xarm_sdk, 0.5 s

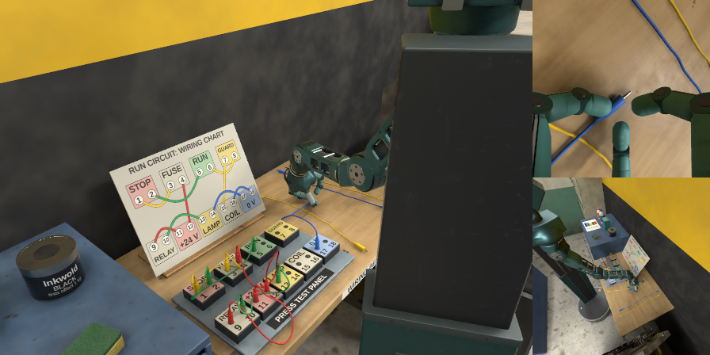R 490 315 21, 41 -30 -86, -16 -95 25, 24, tips 0 -20 136, 18 10 137, -17 10 137. Base. Camera -673 115 757, 84 26 -48, 28 -96 -4
arm.set_servo_cartesian([489.7, 314.7, 20.9, 163.6, -25.8, -2.3])
arm.set_gripper_position(135)
arm.move_thumb(0.0, -19.8, 136.2)
arm.move_index(17.6, 10.2, 136.6)
arm.move_middle(-17.4, 10.0, 136.6)
base.move(0.0, 0.0, 0.0)

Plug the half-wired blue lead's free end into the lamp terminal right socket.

arm.set_servo_cartesian([490.3, 313.9, 4.1, 163.9, -25.9, -2.3])
arm.set_gripper_position(138)
arm.move_thumb(0.0, -19.9, 135.4)
arm.move_index(17.9, 10.2, 136.7)
arm.move_middle(-17.4, 10.5, 136.7)
base.move(0.2, 0.0, 0.0)
